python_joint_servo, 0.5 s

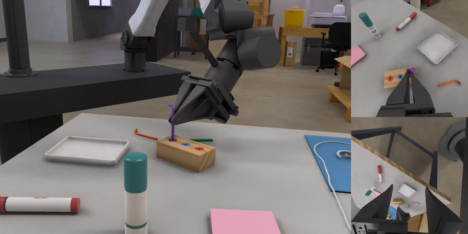R joints 30 -22 131 45 93 -36, 291 -208 150, 41 18 -90, -85 44 -29, 75. L joints 8 47 84 35 46 110, 528 82 69, 8 -72 -69, -99 -10 -1, 4. Camera 974 -277 247, -74 60 -30, 62 78 2
right.servo_j([0.517, -0.392, 2.285, 0.791, 1.615, -0.635])
right.gripper.move(0.075)
left.servo_j([0.145, 0.818, 1.460, 0.607, 0.800, 1.921])
left.gripper.move(0.004)

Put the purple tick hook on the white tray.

left.servo_j([0.234, 0.590, 1.623, 0.474, 0.935, 1.693])
left.gripper.move(0.000)
